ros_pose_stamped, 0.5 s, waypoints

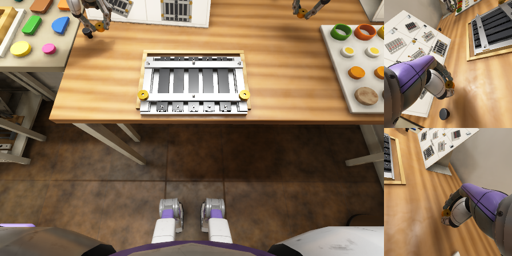R 631 -321 87, 1 0 -100, 72 69 0, 19, tips 15 27 124, 24 59 125, 6 62 125, -10 42 57. L 594 269 71, 0 1 -100, -48 88 1, 19, tips 15 -28 124, 24 -61 126, 6 -63 125, -10 -42 57. Base. Head 0 69. Camera 132 0 434, 36 0 -93, 0 -100 0
right_pose: {position: {x: 0.6308, y: -0.3208, z: 0.0871}, orientation: {x: 0.392, y: 0.920, z: 0.000, w: 0.003}}
right_gripper: {position: 0.0188}
right_thumb: {thumb_x: 0.0154, thumb_y: 0.0271, thumb_z: 0.1242}
right_index: {index_x: 0.0238, index_y: 0.0594, index_z: 0.1252}
right_middle: {middle_x: 0.0064, middle_y: 0.0624, middle_z: 0.1254}
right_ring: {ring_x: -0.0098, ring_y: 0.0418, ring_z: 0.0567}
left_pose: {position: {x: 0.5940, y: 0.2687, z: 0.0707}, orientation: {x: -0.248, y: 0.969, z: 0.004, w: 0.000}}
left_gripper: {position: 0.0193}
left_thumb: {thumb_x: 0.0146, thumb_y: -0.0280, thumb_z: 0.1240}
left_index: {index_x: 0.0243, index_y: -0.0613, index_z: 0.1255}
left_middle: {middle_x: 0.0062, middle_y: -0.0632, middle_z: 0.1249}
left_ring: {ring_x: -0.0099, ring_y: -0.0421, ring_z: 0.0566}
base: {forward: 0.0000, left: 0.0000, turn_left: 0.000}
head: {pan: -0.001, tilt: 1.201}

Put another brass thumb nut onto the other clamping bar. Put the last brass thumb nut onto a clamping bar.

right_pose: {position: {x: 0.5913, y: -0.2693, z: 0.0890}, orientation: {x: 0.099, y: 0.995, z: -0.001, w: 0.002}}
right_gripper: {position: 0.0040}
right_thumb: {thumb_x: 0.0164, thumb_y: 0.0439, thumb_z: 0.1193}
right_index: {index_x: 0.0227, index_y: 0.0513, index_z: 0.1221}
right_middle: {middle_x: 0.0054, middle_y: 0.0534, middle_z: 0.1214}
right_ring: {ring_x: -0.0108, ring_y: 0.0428, ring_z: 0.0557}
left_pose: {position: {x: 0.5656, y: 0.2316, z: 0.0875}, orientation: {x: -0.411, y: 0.912, z: 0.001, w: -0.002}}
left_gripper: {position: 0.0049}
left_thumb: {thumb_x: 0.0166, thumb_y: -0.0450, thumb_z: 0.1190}
left_index: {index_x: 0.0228, index_y: -0.0542, index_z: 0.1234}
left_middle: {middle_x: 0.0054, middle_y: -0.0552, middle_z: 0.1218}
left_ring: {ring_x: -0.0099, ring_y: -0.0430, ring_z: 0.0557}
base: {forward: 0.0001, left: 0.0000, turn_left: 0.000}
head: {pan: -0.002, tilt: 1.193}
